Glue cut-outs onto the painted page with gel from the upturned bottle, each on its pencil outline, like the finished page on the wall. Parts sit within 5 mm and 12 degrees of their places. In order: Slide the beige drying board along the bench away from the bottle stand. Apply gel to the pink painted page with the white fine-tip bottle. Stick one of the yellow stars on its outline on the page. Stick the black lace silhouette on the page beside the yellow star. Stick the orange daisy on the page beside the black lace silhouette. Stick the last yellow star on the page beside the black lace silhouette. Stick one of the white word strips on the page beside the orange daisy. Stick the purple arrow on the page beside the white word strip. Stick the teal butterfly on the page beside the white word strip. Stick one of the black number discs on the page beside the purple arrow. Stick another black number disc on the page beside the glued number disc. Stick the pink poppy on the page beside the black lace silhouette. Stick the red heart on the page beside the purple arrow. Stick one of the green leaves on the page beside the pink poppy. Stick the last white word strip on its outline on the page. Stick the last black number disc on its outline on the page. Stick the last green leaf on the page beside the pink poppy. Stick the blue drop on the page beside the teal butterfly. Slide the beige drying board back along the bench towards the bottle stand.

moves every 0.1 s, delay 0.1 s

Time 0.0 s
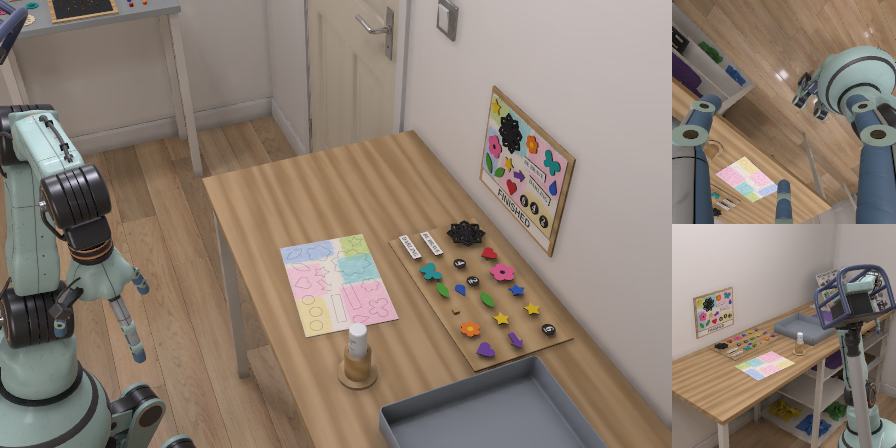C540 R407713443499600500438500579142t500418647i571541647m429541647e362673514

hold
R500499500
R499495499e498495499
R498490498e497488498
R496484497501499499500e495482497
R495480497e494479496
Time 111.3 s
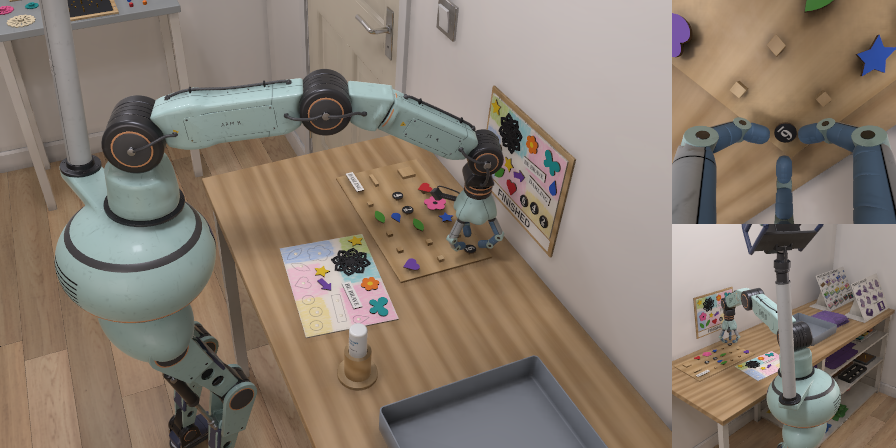C540 R570781561500600500582500557035t500475633i522513633m478513633e489687560

hold
hold
R500504500500502500500
R501509499500503500500
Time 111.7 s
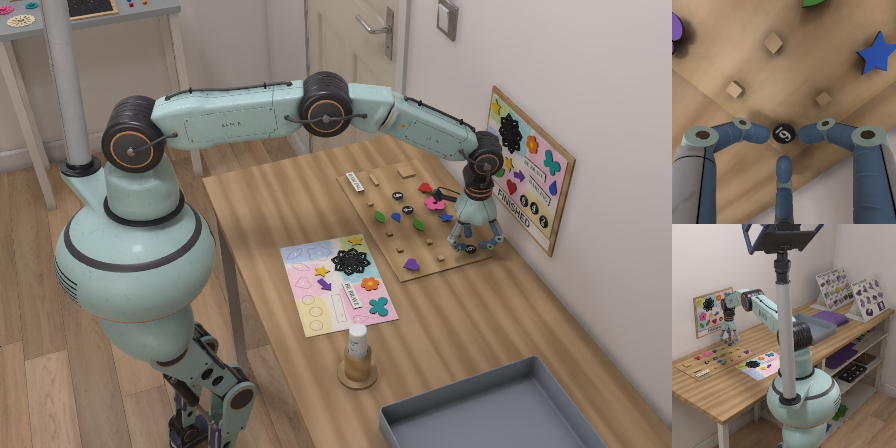C540 R570782561500600500583500556035t500475633i522513633m478513633e490688560

R501510499
R500508500
R500505500
R500502500
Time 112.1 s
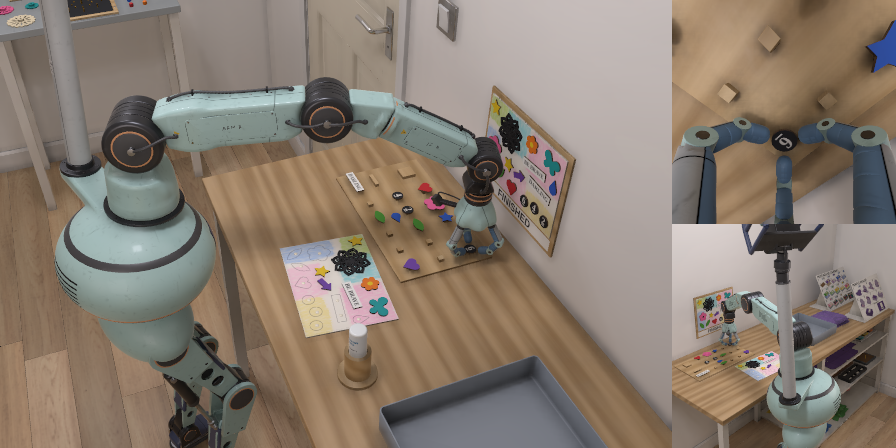C540 R571785561500600500583500555035t500475633i522513633m478513633e490691559

hold
hold
Rt500506500i494497500m505497500
Rt500502499i498499499m502499499
Rt500503498i495497497m505497497
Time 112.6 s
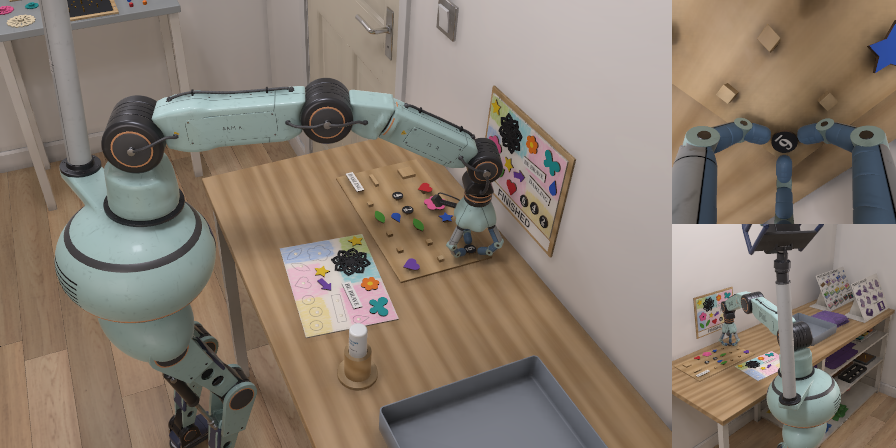C540 R571785561500600500583500555028t500478633i519511633m481511633e490691559

Rt500504500i495497500m505497500
Rt500503501i496498501m504498501
Rt500503501i497498501m503498501
Rt500500499i499500499m501499499
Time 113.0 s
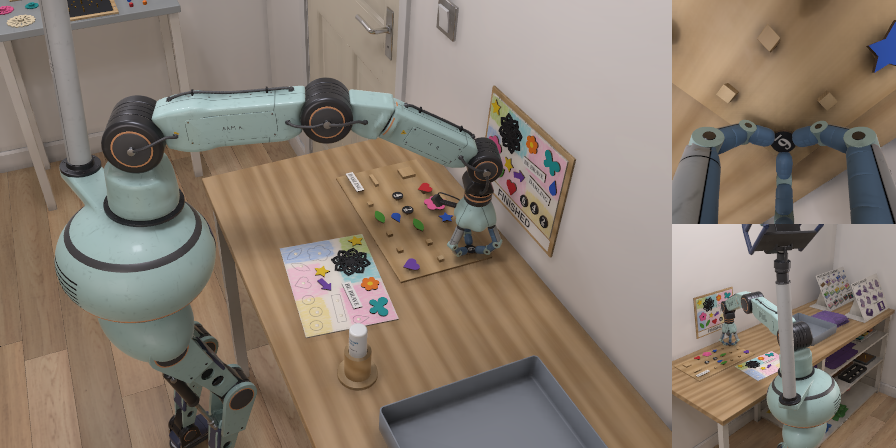C540 R571785561500600500583500555022t500480633i516509633m484510633e490691559

Rt500502498i496498497m504498497
hold
Rt500501499i497498498m503498498
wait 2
R500495500i498499498
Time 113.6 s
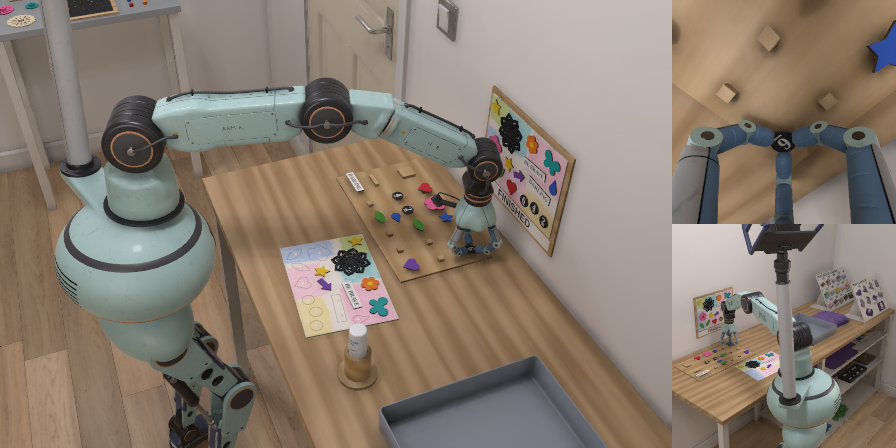C540 R571785561500600500583500555022t500480632i516509632m484509632e490691559

R498489499i498499499m502499499
R490482495500501500500
R480479491t500501499
R467481486
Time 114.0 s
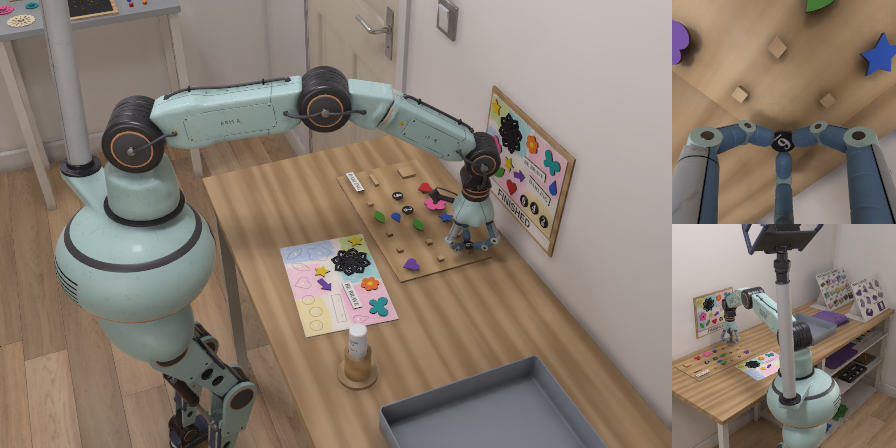C540 R566779559500600500584500554022t500480632i516509632m484509632e488678559

R458486481i499500499
R454490479m501500499
R452494479500501501500
R452497479t500500501
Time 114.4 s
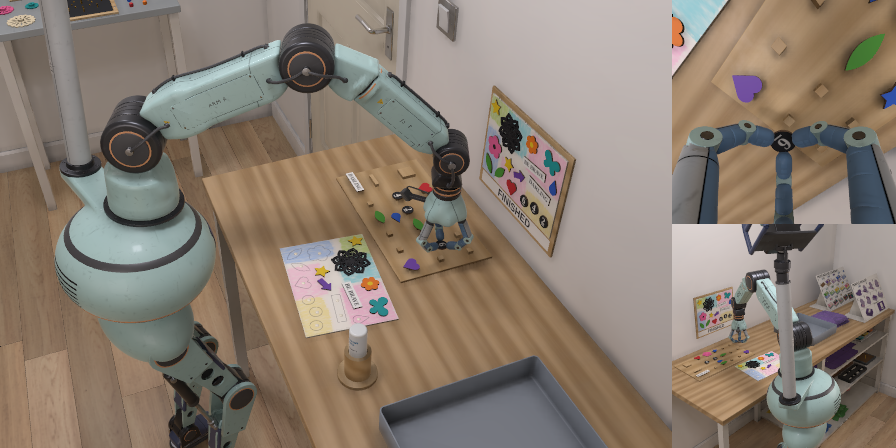C540 R547774551501600500584499554022t500480632i516509632m484509632e480656556

R453498479
R453501479
R455505480500501501500t500501499i498499500m502499500
R465513484
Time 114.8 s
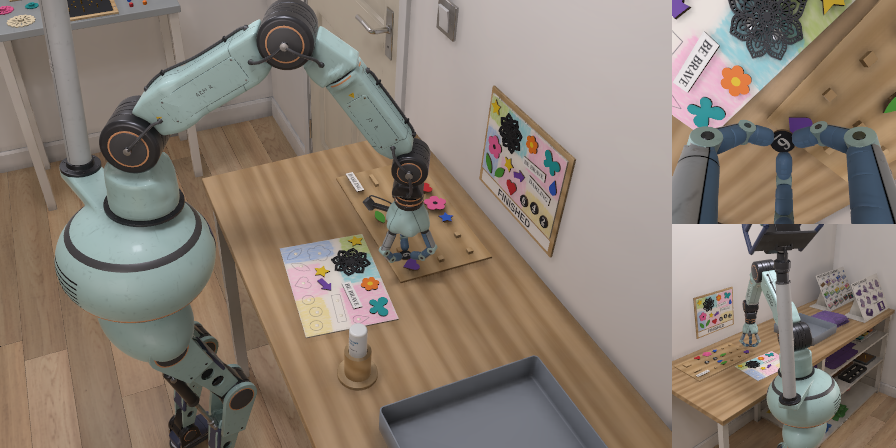C540 R527774542501600500585499553022t500480633i516509632m484509632e472645552

R477517489
R489512495
hold
hold
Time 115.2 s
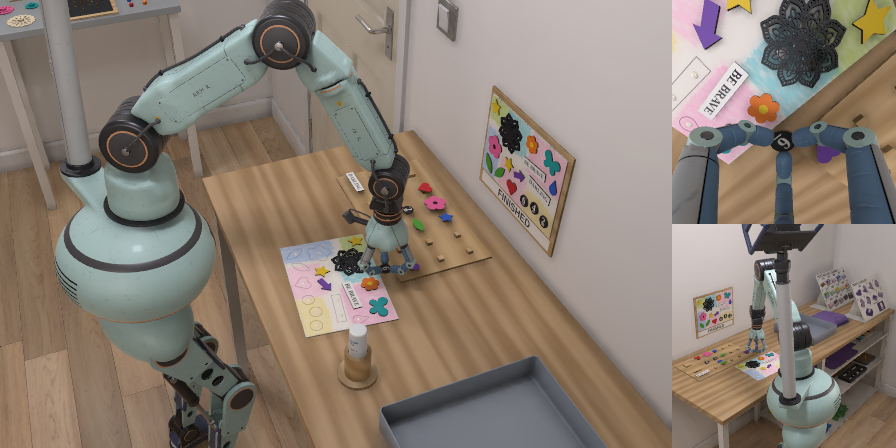C540 R520779540500600500585500553022t500480632i516509632m484509633e472645550

R500500500t500501500
B499501500
B494505501
B485511502
B480514502
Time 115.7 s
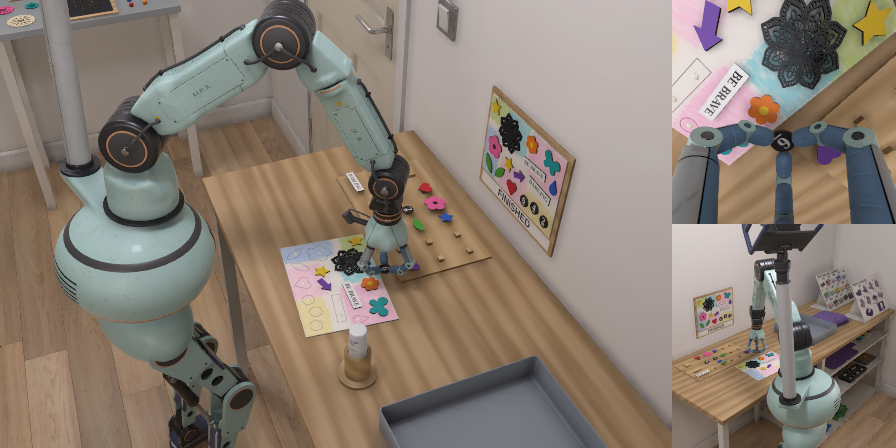C540 R520780540500600500585500553022t500480633i516509632m484509633e471645550

B484512502
hold
hold
hold
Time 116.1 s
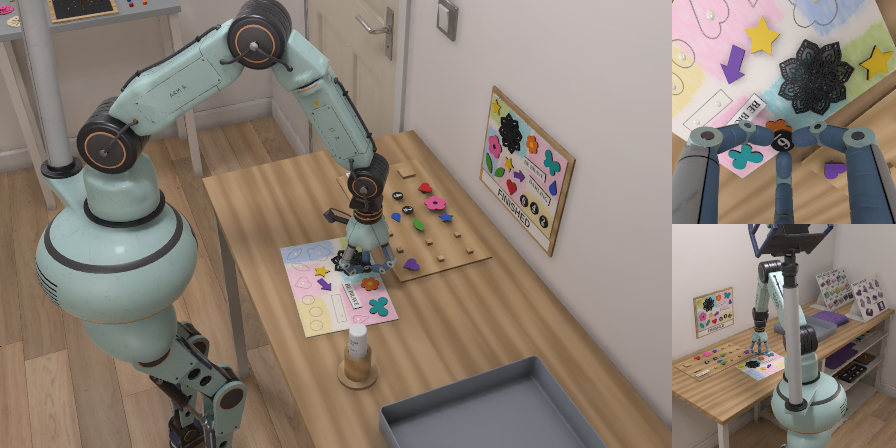C540 R511779540500600500584500554022t500480633i516509632m484509633e463645550

hold
hold
hold
hold
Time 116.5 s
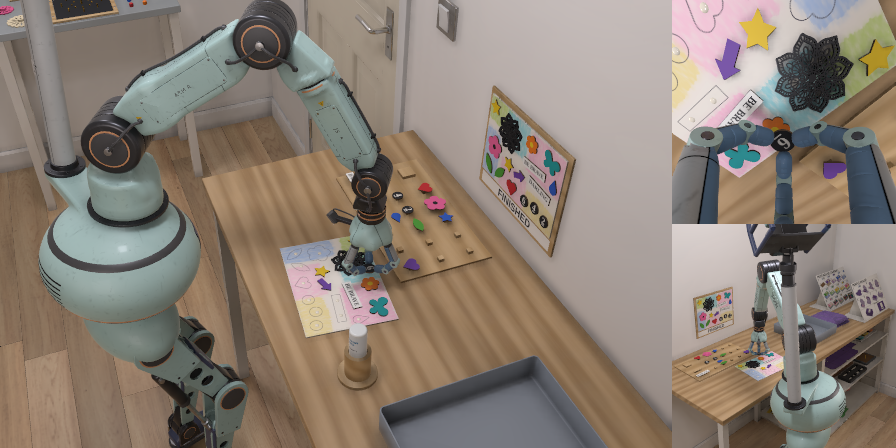C540 R512779540500600500584500554022t500480633i516509632m484509633e464645550

R494491497
R484483492
R470486487
R460495482500501500500
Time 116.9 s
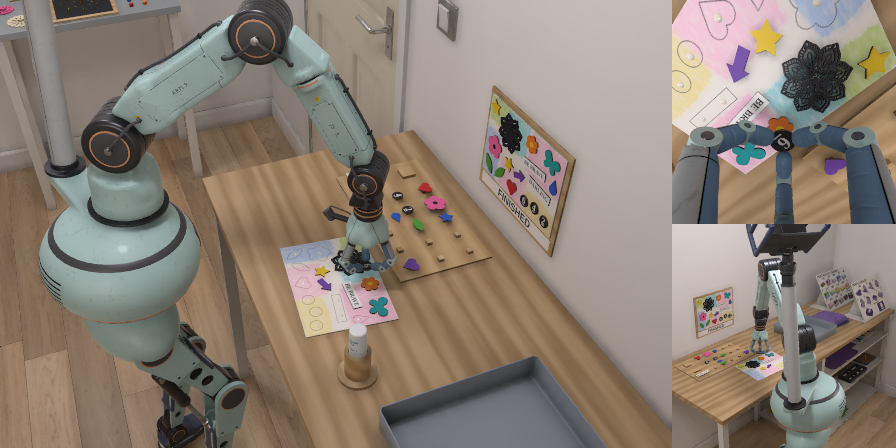C540 R507775538500600500584500554022t500480633i516509632m484509633e459639549

R456503479
R456508479
R458513481
R463516484499501501500
